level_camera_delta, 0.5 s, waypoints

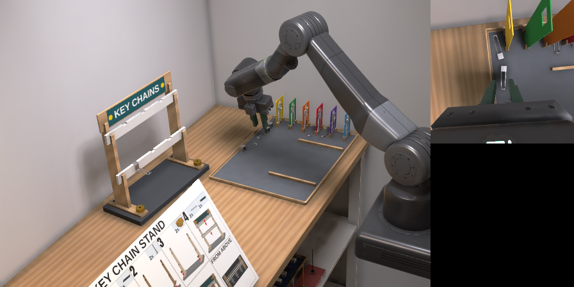R 69 1052 1890, 15 97 21, 84 -1 -54, 27. Base. Camera 1107, -4 51 86, 100 8 0

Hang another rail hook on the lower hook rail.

R509507510501511502500 B500500500
